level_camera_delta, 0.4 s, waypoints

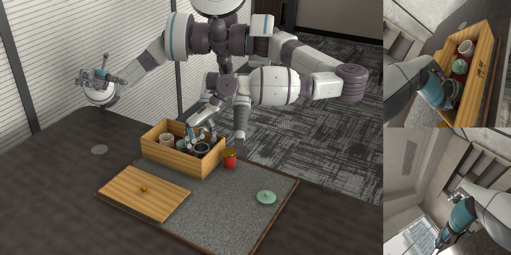R -318 611 1224, 72 -14 -68, -67 -41 -62, 119, tips 21 -14 152, 30 130 154, 6 130 155. L 1 896 1218, 7 97 -25, 96 0 28, 41, tips 21 -16 153, 21 -99 155, 9 -55 82. Camera 1760, -2 55 83, 100 4 0

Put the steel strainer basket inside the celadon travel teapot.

R500500500500500500500 L500509500500500500486t499495500i500505500m500500501
